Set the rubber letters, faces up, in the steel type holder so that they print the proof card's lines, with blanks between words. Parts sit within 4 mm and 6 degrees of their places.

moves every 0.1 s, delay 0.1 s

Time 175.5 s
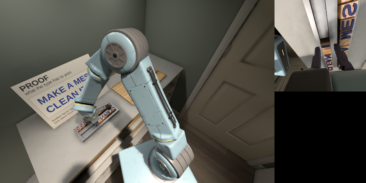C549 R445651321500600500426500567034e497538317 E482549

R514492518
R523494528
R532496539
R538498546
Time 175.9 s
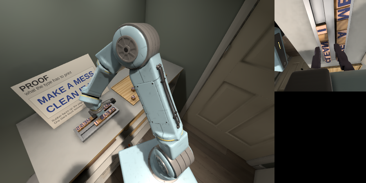C549 R455648333500600500426500567034e506536320 E482549

R539499548
R540500549
R540500548
R541500550
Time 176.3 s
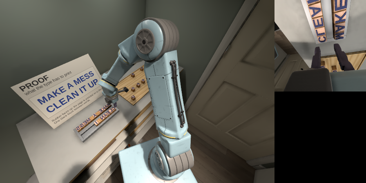C549 R470648351500600500425500567034e516536326 E482549

R539500549500500500500
R539501548
R540501548
R539500548
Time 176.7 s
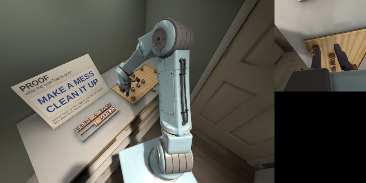C549 R490648376500600500425500567034e531540336 E482549

R539500548
R540501550
R540501549
R539500548
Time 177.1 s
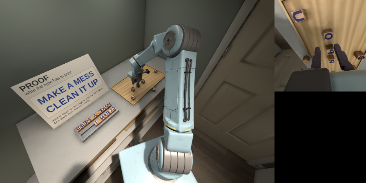C549 R507648397500600500425500567034e542547344 E482549

R540500549
R540501549
R540501549
R540501549
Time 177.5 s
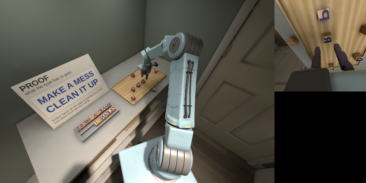C549 R525648419500600500425500567034e550557353 E482549

R540502549
R539503548
R535503543
R529502536
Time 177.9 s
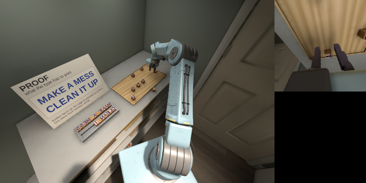C549 R540649437500600500425500567034e554569361 E482549

R519501525
R512501516
R506500507
hold
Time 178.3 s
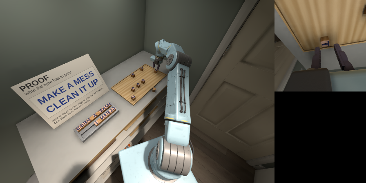C549 R548649447500600500426500567034e554582367 E482549

hold
hold
hold
R499506500500501500500
R499512500
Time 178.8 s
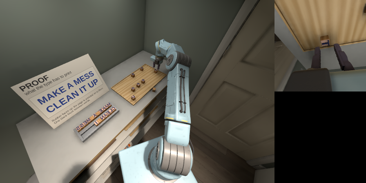C549 R548649447500600500426500567034e554582367 E482549

R499516500500501500500
R499515499
R499513500
R499508501
